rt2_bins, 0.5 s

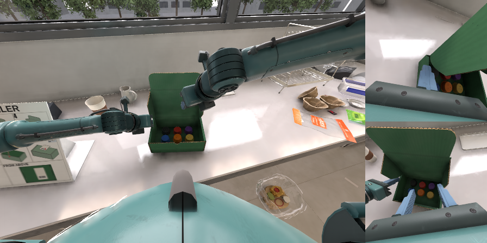R 451 -34 1063, 58 21 -79, 40 -92 4, 56. L 495 150 921, 67 -24 -70, -9 -97 25, 0. Base. Head 0 46. Camera 108 0 1324, 70 0 -72, 0 -100 0

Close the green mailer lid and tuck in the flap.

0 143 138 191 77 142 176 111 128 128 128 128 128 128 255 128 128 128 128 128
